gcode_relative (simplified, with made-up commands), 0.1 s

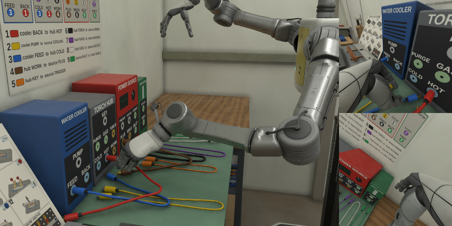R 635 -31 452, 0 0 -100, 100 0 0, 104, tips 9 -10 133, 25 112 135, 7 113 135, -11 113 131. L 691 506 75, 54 -28 -79, -43 -90 3, 9, tips 16 -32 134, 16 -69 136, 7 -47 80, -11 -43 72. Base. Camera 339 1410 507, 21 -94 -27, -97 -22 0

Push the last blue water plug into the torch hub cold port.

T2 G91 G1 X9.2 Y-4.2 Z-6.9 A0.0 B0.0 C0.0 S9.2
